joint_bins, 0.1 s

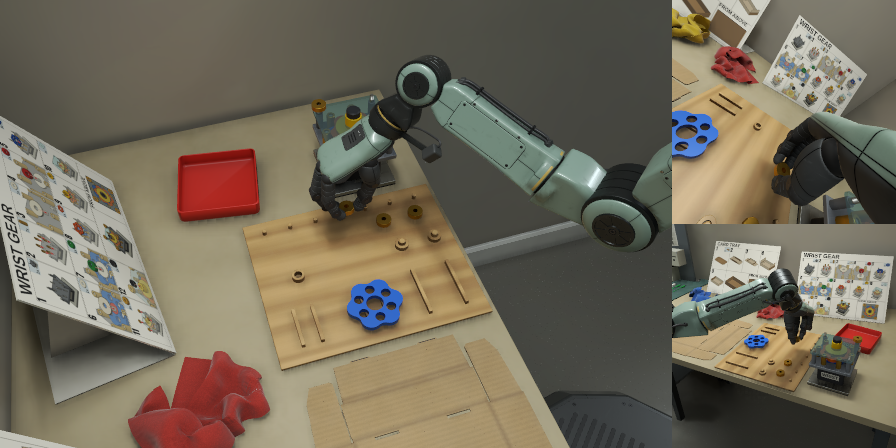R joints 4 19 89 27 -82 -45, 660 62 904, -1 1 -100, 73 69 0, 17, tips 18 38 148, 31 72 150, 9 76 150, -13 51 67. Torso joints 720. Base. Camera 263 716 1786, 34 -53 -77, -85 -52 -2

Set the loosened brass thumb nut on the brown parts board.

127 125 123 124 139 134 5 128 128 128 128 128 128 128 128 128 128 128 128 128 128 128 128
